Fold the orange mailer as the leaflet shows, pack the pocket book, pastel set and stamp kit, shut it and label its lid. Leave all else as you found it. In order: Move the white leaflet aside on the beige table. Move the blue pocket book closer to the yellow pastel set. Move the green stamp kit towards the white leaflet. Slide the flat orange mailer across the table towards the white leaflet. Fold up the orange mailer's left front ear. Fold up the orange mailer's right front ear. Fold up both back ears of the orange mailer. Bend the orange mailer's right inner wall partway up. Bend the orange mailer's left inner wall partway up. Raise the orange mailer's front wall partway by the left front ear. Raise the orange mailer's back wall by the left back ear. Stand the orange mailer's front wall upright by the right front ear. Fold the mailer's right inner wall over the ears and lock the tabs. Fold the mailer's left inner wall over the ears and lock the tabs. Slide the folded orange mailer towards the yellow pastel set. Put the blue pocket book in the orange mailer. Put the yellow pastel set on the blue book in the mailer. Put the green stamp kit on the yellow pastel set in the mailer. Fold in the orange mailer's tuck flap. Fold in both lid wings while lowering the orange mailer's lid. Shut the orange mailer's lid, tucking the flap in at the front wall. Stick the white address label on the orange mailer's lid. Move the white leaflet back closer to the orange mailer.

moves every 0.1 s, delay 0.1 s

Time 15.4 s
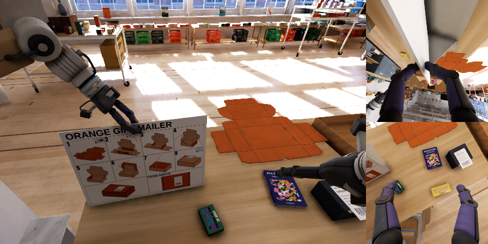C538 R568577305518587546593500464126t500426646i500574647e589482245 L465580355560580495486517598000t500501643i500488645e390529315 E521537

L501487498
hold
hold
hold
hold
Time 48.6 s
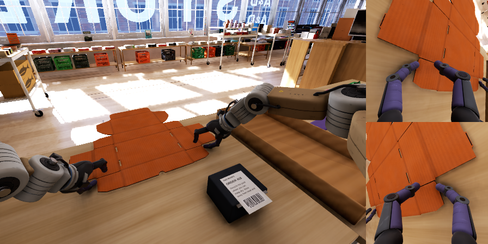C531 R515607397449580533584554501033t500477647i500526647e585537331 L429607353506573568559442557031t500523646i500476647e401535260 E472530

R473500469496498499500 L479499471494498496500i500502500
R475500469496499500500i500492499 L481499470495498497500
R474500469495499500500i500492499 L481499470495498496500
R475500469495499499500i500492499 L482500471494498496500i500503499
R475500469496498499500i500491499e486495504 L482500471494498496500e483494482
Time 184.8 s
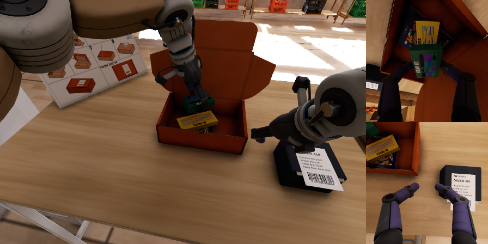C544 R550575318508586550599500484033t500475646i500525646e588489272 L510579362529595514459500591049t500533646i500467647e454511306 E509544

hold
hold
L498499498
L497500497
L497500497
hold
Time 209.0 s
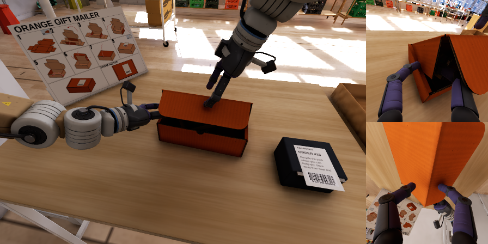C544 R515563346466592520481514403047t500468646i500531647e570497282 L485583357564534568576476440024t500519646i500479646e389532303 E509544

R501503489502504500500i500501500 L494497485500508500500
R500501494 L493497479500505500500
L492497476500503500500
L492497474500502500500
L492498474501501499500e488504488
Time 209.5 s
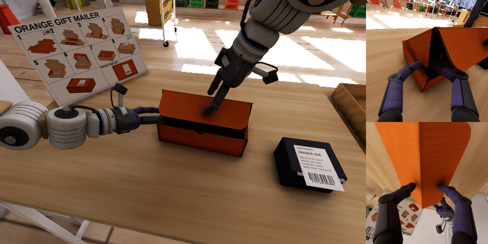C544 R515565343468591525475517405048t500468646i500532647e575497282 L482583349572535560568476431022t500519646i500481646e381533297 E509544

L488498480500501500500e487498487
L481496491498501502500e482496481
L476496499497500503500e480498477
L474496501497500504500e482501476
L481497500
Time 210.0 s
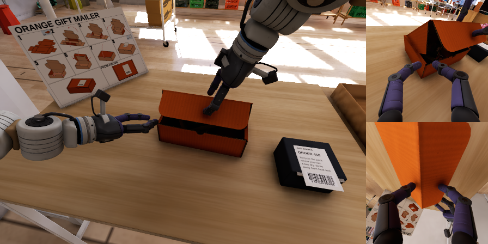C544 R515565343467591524476517405048t500468646i500532647e575497282 L474582342572537558568476431022t500519646i500481646e372533288 E509544

L491497500499500502500
hold
hold
hold
hold
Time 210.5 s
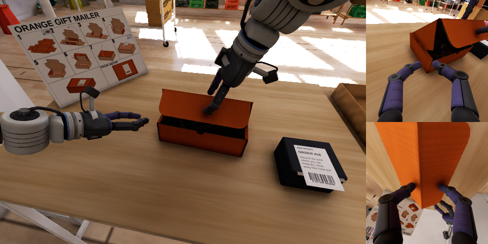C544 R515565343467591524476517404048t500468646i500532647e575497282 L468581343571541557569476431022t500519646i500481646e369533283 E509544

hold
L502498499
R501499498
L502498499
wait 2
R500506495509500497500
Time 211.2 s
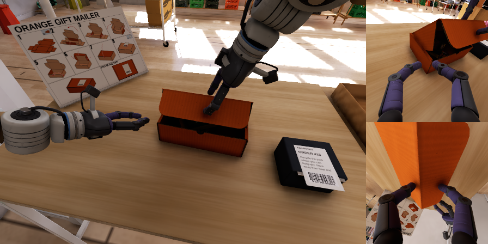C544 R515565343467591524476517404048t500468646i500532647e575496282 L469581343571541557569476431022t500519646i500481646e369533284 E509544

R499512493517500495500
R499514491522500495500e508495496
R500514493524500494500
R500514495525500494500
R501513497526500493500
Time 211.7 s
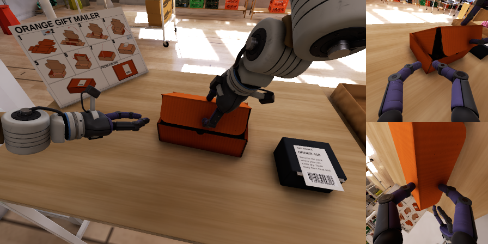C544 R515571341475581553479549415049t500467646i500532647e578495280 L469581343571540557569476431022t500519646i500481646e369533284 E509544

R501511499527500493500i500499499
R502510500526500493500t500501500
R501512498521500495500
R500515495513500497500
R499515491498501501500i500500501e492507504
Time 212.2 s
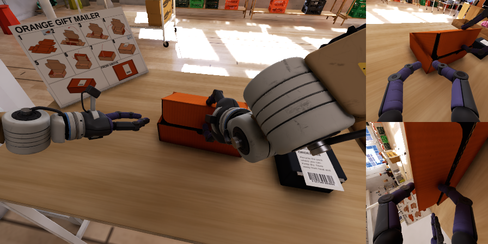C544 R515577341482555581486580442048t500466646i500531646e567497283 L469581343571541557569476431022t500519646i500481646e369533284 E509544

R499514490486501503500t500502500e512503502
R499517490486500503500i500500501e513506504
R499521491t500503500
R499521493
R499518495t500504500
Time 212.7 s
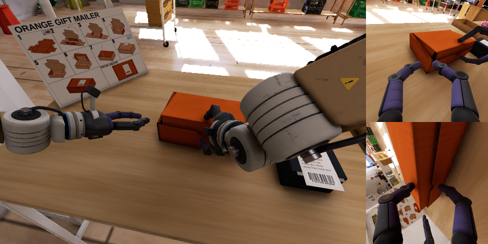C544 R514586336480565574483572432050t500466646i500532647e566500285 L469581343571541557569476431022t500519646i500481646e369533284 E509544

R500517497501500500500t500504499
R500515497t500505499
R501509497
R501501498
R501490498
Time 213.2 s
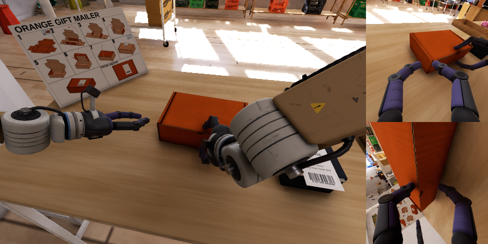C544 R513593335480564574483572433049t500466646i500532647e563506288 L469581343571541557569476431022t500519646i500481646e369533284 E509544

R503479498499500500500t500505499
R512473492497500501500t500502500
R522472485495500502500t500498500
R531474479494500502500e540475481
R533476477493500502500
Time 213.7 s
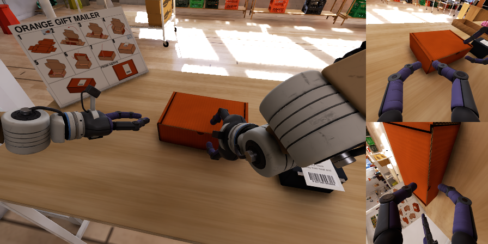C544 R521582330479568570482568429046t500469646i500532647e575496281 L469581343571540557569476431022t500519646i500481646e369533284 E509544

R523484484495500501500t500498501
R509493493
Rt500499500
hold
hold
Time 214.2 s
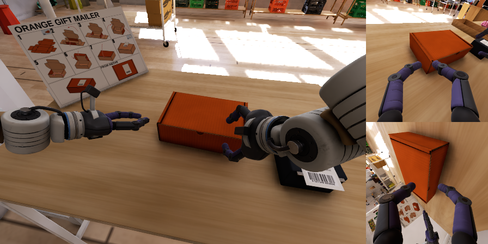C544 R526578326478571567482564426048t500467646i500532647e583492277 L469581343571540557569476431022t500519646i500481646e369533284 E509544

hold
R502499499
hold
hold
hold
R514493499511491497500t500512500i500488500 L506496492494493508500t500495500i500504501e511485513
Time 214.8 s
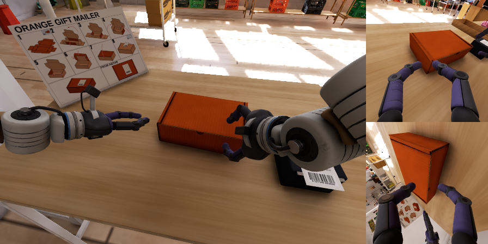C544 R527578327478571567481564426048t500467646i500532647e583492277 L469581343571541557569476431022t500519646i500481646e369533284 E509544

R525489499521481494500 L511493485489486515500e532460532
R528489498523479496500t500505500i500496499 L513489484490484517500t500495500i500505500
R524491499520483498500t500505498i500490497 L510490488492486514500t500495500i500506500
R519492499518485499500t500501500i500498500 L505492490492487512500t500495500i500506500
R517491499518485500500t500508498i500488497 L504493491491487512500t500495500i500506500
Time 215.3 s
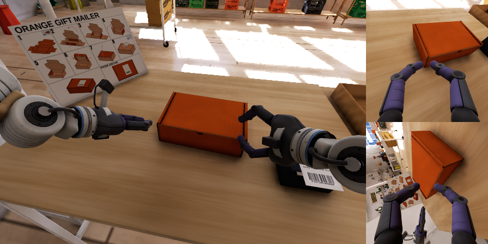C544 R535575327464552577502583444029t500477646i500522646e608506274 L472579338551560562583483448011t500514646i500486647e385514296 E509544

R519490500518485502500t500513496i500482493 L505492491490487512500t500495500i500506500
R521489501519485503500t500499501i500502501 L506493490490487511500t500495500i500506500
R522487502521483505500t500496502 L506492489488486511500t500497499i500504498
R525486503524479508500t500493503 L507492487485483513500t500491496i500513494
R524487502523481509500 L507492488486484512500t500489494i500517491
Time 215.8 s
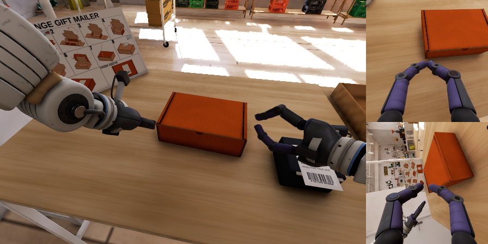C544 R545570328443528578510596473016t500482645i500515645e635538249 L474577333525578558595492470000t500507646i500493647e414489296 E509544

R515492500515488506500 L504495492492491507500t500496499i500507498
L500498497497497502500i500505498
R496497499 Lt500497499
Lt500497498i500505498
B500501497
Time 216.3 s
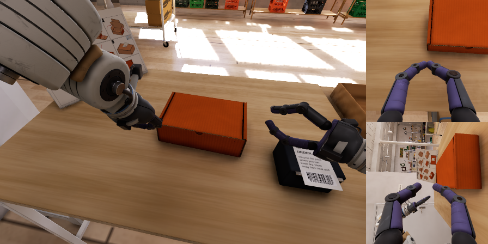C544 R551567328429507570505600495023t500480646i500520647e638543240 L476575330508587549599500485000t500506646i500494647e425484293 E509544

B499503488
B498507475
Lt500497499 B498511460
B498514447
Li500504498 B497517437
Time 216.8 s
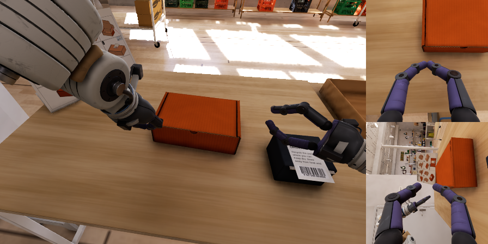C544 R551567328429507570505600495023t500480646i500520647e637543240 L476575330508587549599500485000t500507646i500494647e425484293 E509544

Lt500497499 B496519429
B496521424
B497521422
Lt500498498 B497521424
B497519428
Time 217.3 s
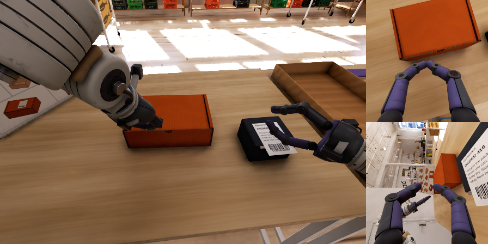C544 R551567328429507570505600495023t500480646i500520647e638543241 L476575330508587549599500485000t500507646i500493647e425484294 E509544

B497517437
B497515445
B497511458
B498507473
B499504487
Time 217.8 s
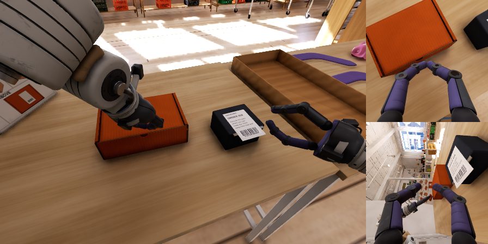C544 R551567328429507570505600495023t500480646i500520647e638543240 L476575330508587549599500485000t500507645i500494646e426484294 E509544

L499499499
hold
hold
hold
R496521499
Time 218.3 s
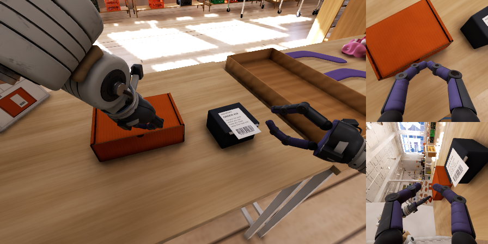C544 R551567328429507570505600495023t500480646i500520647e638543240 L476575330508587549599500485000t500507645i500494646e425484293 E509544

R494544500500499500500
R494556500
R494553499500499500500
R495532498
R497513498
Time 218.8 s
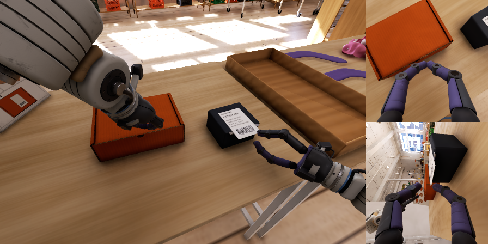C544 R549589328427507569505600495023t500480646i500520647e634553246 L476575330508587549599500485000t500507645i500494646e425484293 E509544

Lt500498499
hold
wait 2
R498498500
R497498500
R497498500
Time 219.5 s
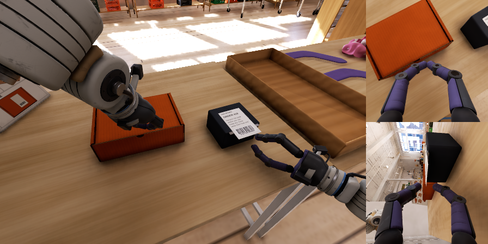C544 R549590328428507569505600495023t500480646i500520647e634555247 L476575330508587549599500485000t500507645i500494646e425484293 E509544

hold
hold
R495498508
R492498516e492500518
R490499521
R492499519
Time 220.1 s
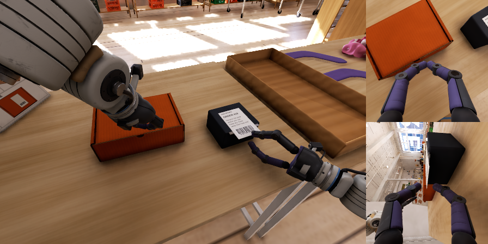C544 R546590333427507569505600495023t500480646i500520647e631556253 L476575330508587549599500485000t500507645i500494646e426484294 E509544

R494498512
hold
hold
hold
hold
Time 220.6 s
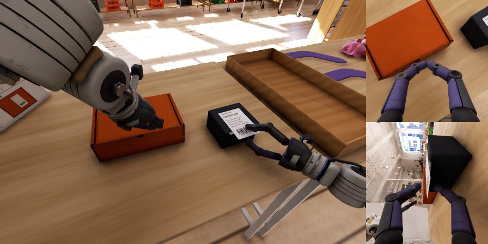C544 R545590337428507569505600495023t500480646i500520647e630556255 L476575330508587549599500485000t500507645i500494646e426484293 E509544

hold
R499499499
R499500498
hold
R499499499
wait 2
Rt500505500i500495500
hold
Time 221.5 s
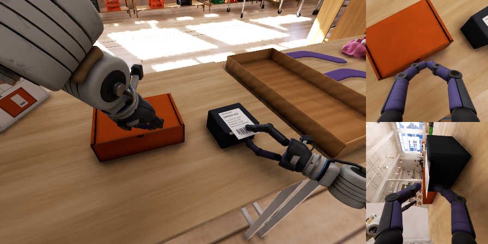C544 R545591337428507569505600495023t500480646i500520647e630556255 L476575330508587549599500485000t500507645i500494646e426484293 E509544

Rt500505500i500495500
Rt500505500i500495500
Rt500505500i500495500
Rt500505500i500495500
Rt500505500i500495500
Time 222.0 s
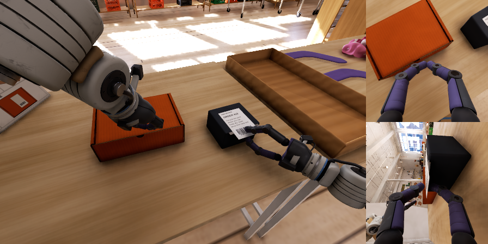C544 R545591337428507569505600495009t500488646i500513647e630556255 L476575330508587549599500485000t500507645i500494646e426484293 E509544

Rt500505500i500495500
Rt500505500i500495500
Rt500501500i500499500
Rt500503498i500495497
Rt500506497i500491495
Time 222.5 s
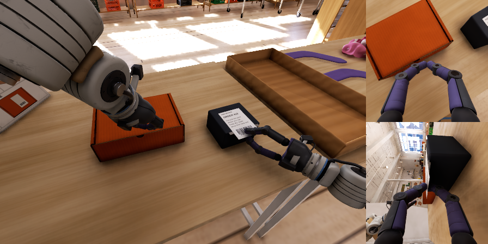C544 R545591337428507569505600495000t500493646i500507646e630556255 L476575330508587549599500485000t500507645i500494646e426484293 E509544

Rt500506497
Rt500506497i500491496
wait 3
R499497498
R500493497
R500488496
R501484494
R502481493
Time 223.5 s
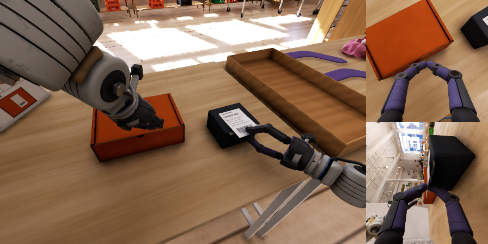C544 R545588336428507569505600495000t500494645i500507646e630555254 L476575330508587549599500485000t500507645i500494646e426484293 E509544

R502478494
R501476494
R501473493
R501468493
R501473494
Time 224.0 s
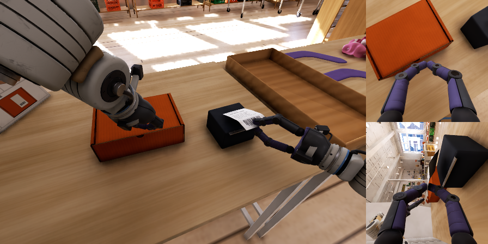C544 R546576333428507569505600495000t500494645i500507646e634550250 L476575330508587549599500485000t500507645i500494646e426484293 E509544

R500485497
hold
hold
hold
R474498503499501499500e490501523 L490498509501505500500
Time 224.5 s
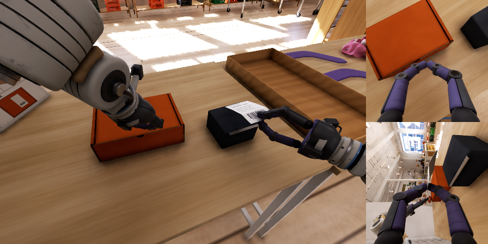C544 R547571332428507569505600495000t500494645i500507646e635546247 L476575330508587549599500485000t500507645i500494646e426484293 E509544

R449497508e479504544 L481498519503509499500
R434497512498501499500 L475499525503511499500
R437497512498502499500 L475498524503511499500
R438497510497502499500 L478497523504512499500
R438497509498502499500e452504547 L477497523504512499500
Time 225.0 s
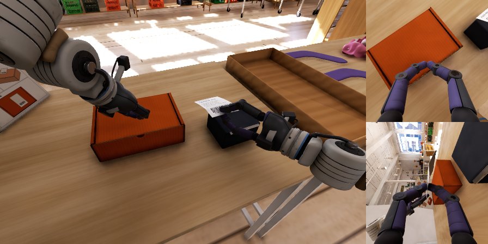C544 R521570337429510570506600492000t500494645i500507646e624549266 L467574340517584551595500469000t500507645i500494646e410489295 E509544

R438497510498502499500 L477497523504512499500
R437497511498502499500 L477497524503512498500
R437497511497502499500 L478497524503512498500e465529497
R438497510497502499500 L478497524503511499500
R440497510498502499500 L478498523504511499500
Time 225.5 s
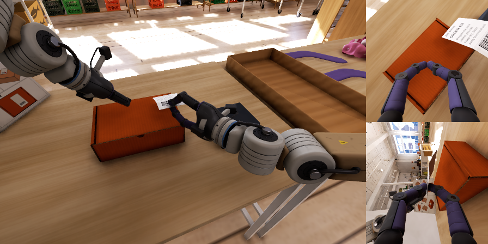C544 R489570344431514571507599488000t500494645i500507646e598550287 L456574353530581550586499450000t500507645i500494646e390501293 E509544

R443497509498501499500 L480497522504511498500
R464497506 L487498513502507499500
R488498501 L496498504501503500500
R502498500500501500500
hold
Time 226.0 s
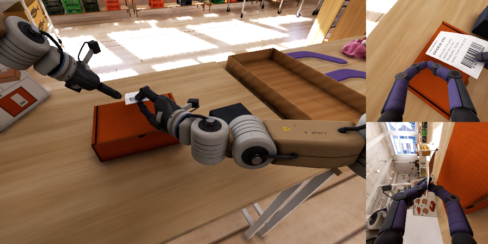C544 R470569347432516572508599485000t500494645i500507646e577550293 L449574361538579549579500439000t500507645i500494646e383508290 E509544

R500499499
R500501499499500500500 L502499499
R501509500493500498500 L511500501
R503517502487501496500 L520501503500501500500
R503518501485501495500 L523504503
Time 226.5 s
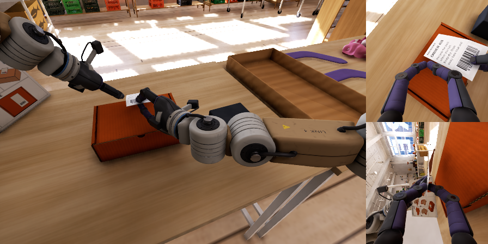C544 R470572347433522571510597479000t500494645i500507646e576551293 L452574361538579549579500439000t500507645i500494646e384508291 E509544

R503514499485501495500 L521506503500501500500
R502510497485500496500 L519507502
R502508496486500496500 L518508502
R501505495486500495500 L515510501
R502503496487500495500 L511513499
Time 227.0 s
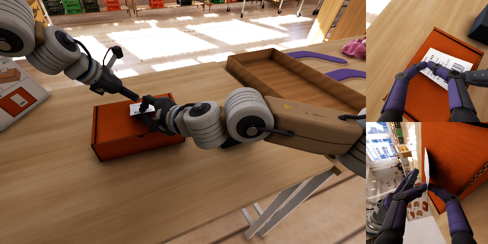C544 R471579347436544563516588455000t500494645i500507646e573549293 L462578363538579548579500438000t500507645i500494646e391508298 E509544

R502502497489500496500 L507514499
R502501498493500498500 L505515498
L503514499
L502513498
L500508498i500503499
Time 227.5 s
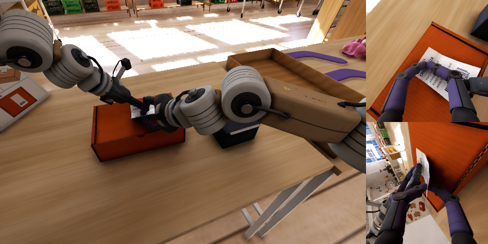C544 R472581346438555556520580444000t500494645i500507646e569546294 L465586364538579549579500438000t500507645i500494646e394511301 E509544

Lt500491496i500513494
Lt500484493i500522488
Lt500481491i500526485
hold
L498507499i500526485
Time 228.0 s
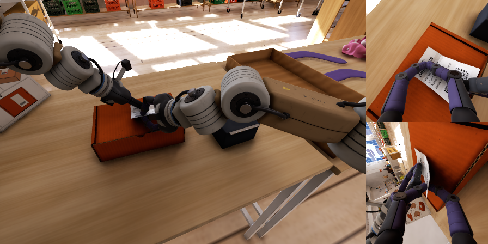C544 R471581346438555556520580444000t500494645i500507646e569546295 L465586364539578549578499438000t500505644i500495645e393512302 E509544

R501498499
R502498499 Lt500482491i500527485
hold
hold
Rt500503499i500496498
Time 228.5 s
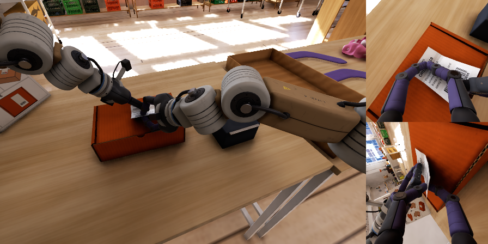C544 R472581346438555556520580444000t500494645i500507646e569546295 L465586364539578549578499438000t500506645i500495645e393512302 E509544

Rt500501500i500499500
Rt500498500i500502500
Rt500496500i500504500
R501498500t500490500i500509500
Ri500510499
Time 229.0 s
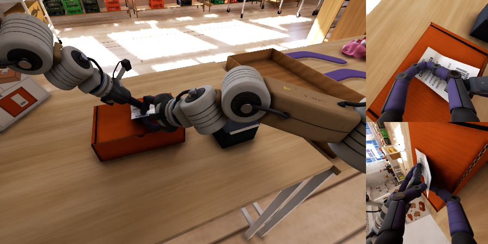C544 R472581347438555556520580444002t500491646i500510647e569546295 L465586364539578549578499438000t500506645i500495645e393512302 E509544

R501498499i500509500
Rt500493501i500506499
Rt500492502
Rt500491503
R501497497t500490503
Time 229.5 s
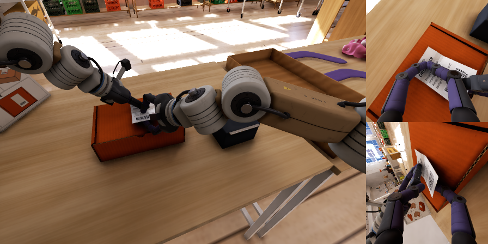C544 R472581347438555557520580444016t500488644i500520647e569546295 L465586364539578548578499438000t500506645i500496645e393512302 E509544

R502496496t500490504i500499500
R502496493t500489504
R503496491i500498499
R503496488t500490503i500498499
R504496486i500498498
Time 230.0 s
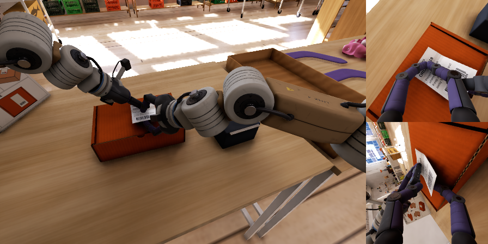C544 R473581345439555557520581444020t500482647i500519648e570546294 L465586363540578548578498438000t500506645i500496645e393512301 E509544

R504497487i500497498
Rt500502499
Rt500506498
Rt500507498
hold
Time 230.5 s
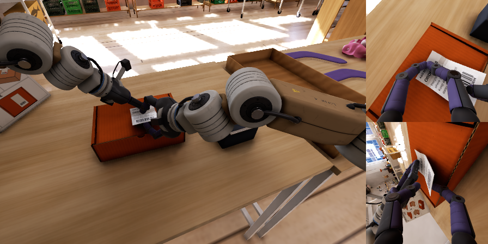C544 R473580342438555557520580444021t500479647i500517646e572546295 L465586364539578549578499438000t500506645i500495645e393512302 E509544

R500500500t500507499i500496500
R500501501501500500500
R500502503502500500500t500505500
R500503504503500501500t500505500i500496500
R499502503t500504500i500496500
